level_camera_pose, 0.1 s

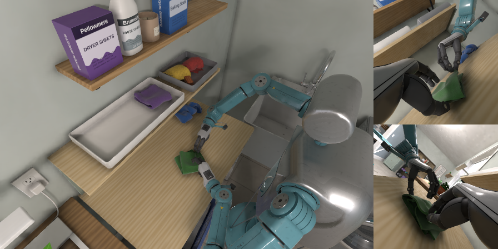R 86 882 606, -30 81 -50, -42 -58 -70, 0, tips 17 43 123, 21 57 125, 4 53 123. L 80 887 504, -34 74 58, 37 67 -64, 49, tips 15 -14 124, 21 -79 125, 4 -79 125. Base. Camera 1787, 2 75 66, 100 -3 0
R522721402470581450458442430000t500500500i500500500m500500500 L520722376466574558537567436049t500500500i500500500m500500500 B500500500

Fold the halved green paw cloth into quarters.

R520721403472581449462442429000t500514494i499487495m500499499 Lt499500500m500499499
